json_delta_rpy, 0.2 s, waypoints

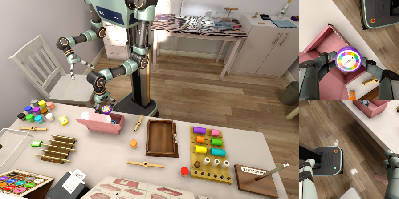R 351 -137 137, 0 64 -77, 100 -1 0, 126, tips 0 -85 139, 12 84 140, -12 84 141. L 453 237 108, 0 0 -100, -97 26 0, 53, tips 0 35 145, 12 -35 146, -12 -35 146. Base. Camera 724 793 817, -52 -42 -74, -63 78 1

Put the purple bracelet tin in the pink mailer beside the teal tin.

{"right": {"position": {"x": 0.4, "y": 0.2, "z": -0.1}, "rotation": {"roll": 0.0, "pitch": 0.1, "yaw": 0.0}, "thumb": {"thumb_x": 0.0, "thumb_y": 0.1, "thumb_z": 0.1}, "index": {"index_x": 0.0, "index_y": 0.4, "index_z": -0.4}, "middle": {"middle_x": 0.0, "middle_y": 0.3, "middle_z": -0.2}}, "left": {"position": {"x": 40.3, "y": -2.9, "z": -9.1}, "rotation": {"roll": 0.1, "pitch": -0.2, "yaw": 0.0}, "grip": 0.30, "thumb": {"thumb_x": 0.0, "thumb_y": -13.7, "thumb_z": -2.9}, "index": {"index_x": 0.0, "index_y": 10.7, "index_z": -1.9}, "middle": {"middle_x": 0.0, "middle_y": 10.7, "middle_z": -1.9}}, "base": {"forward": 0.0, "left": 0.1, "turn_left": 0.0}}
